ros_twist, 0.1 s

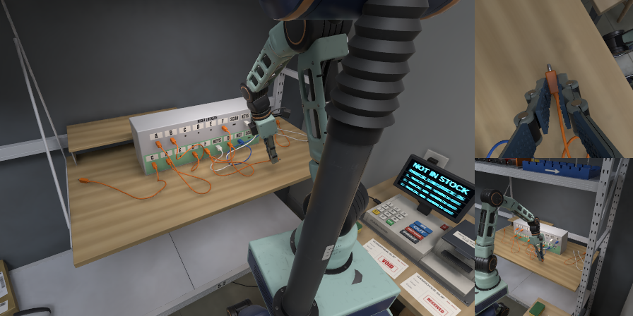R 424 -59 59, -3 -34 -94, -100 8 1, 12. Camera -280 349 583, 78 -29 -56, -33 -94 4

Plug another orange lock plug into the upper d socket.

twist: {linear: {x: 0.042, y: 0.116, z: 0.087}, angular: {x: 0.00, y: 0.04, z: 1.08}}
gripper: {position: 0.000}
